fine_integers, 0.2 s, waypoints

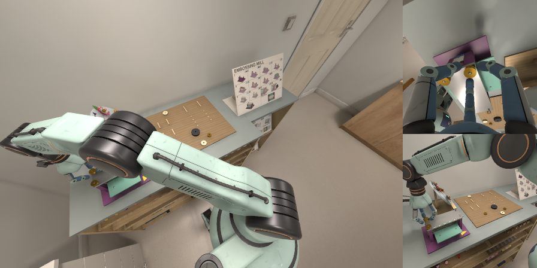R 433 503 123, 0 0 -100, 68 -74 0, 36, tips 0 -26 146, 22 13 147, -23 13 147. Base. Camera 33 176 691, 50 -27 -82, -47 -88 0
43285,50263,12297,29269,11369,34,3602,0,-2594,14612,2245,1285,14655,-2280,1296,14677,0,0,0

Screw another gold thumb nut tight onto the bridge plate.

43289,50270,12277,25886,17783,39,3638,0,-2599,14616,2300,1354,14662,-2279,1320,14696,2,-1,0
